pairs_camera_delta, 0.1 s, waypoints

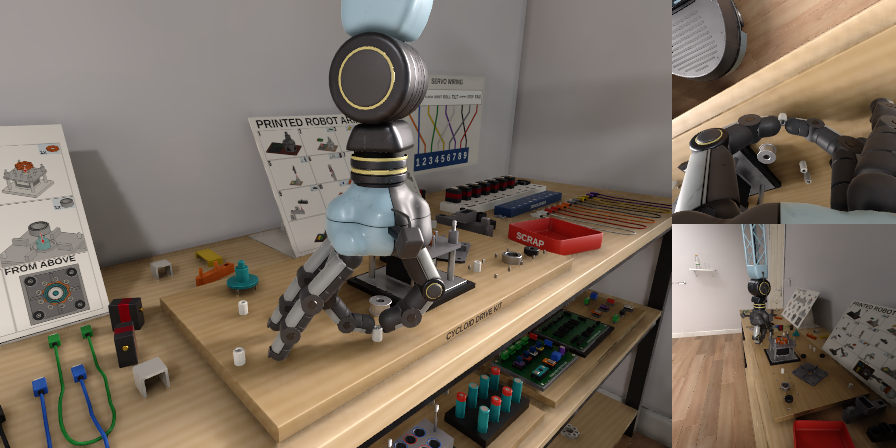R 47 123 485, 1 96 28, -99 6 -16, 4, tips 0 -16 158, 30 114 165, 0 11 160, -30 115 165. Camera 293, -1 -96 -29

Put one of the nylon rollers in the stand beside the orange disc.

position x=+1 y=-4 z=-1 rotation rx=+0.4 ry=+0.0 rz=-0.1 grip=-4 thumb thumb_x=+0 thumb_y=+6 thumb_z=-3 index index_x=+0 index_y=-9 index_z=+6 middle middle_x=+0 middle_y=-9 middle_z=-5 ring ring_x=+0 ring_y=-7 ring_z=+5
